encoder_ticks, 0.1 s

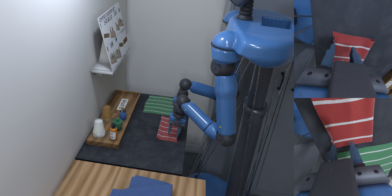R joints -27 -16 125 -2 -101 -73, 330 -98 45, 14 3 -99, 98 16 15, 36. L joints -32 -21 128 -5 -100 130, 299 103 40, 15 2 -99, 98 16 15, 42. Torso joints 692. Base. Camera 8 1572 1101, 27 -83 -49, -94 -33 4
1740,1862,3474,2020,899,1216,36,1687,1811,3502,1988,907,3527,42,692,0,0,2048

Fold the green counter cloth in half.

1832,1902,3459,2035,870,1128,46,1677,1891,3458,1992,867,3528,47,692,0,0,2048
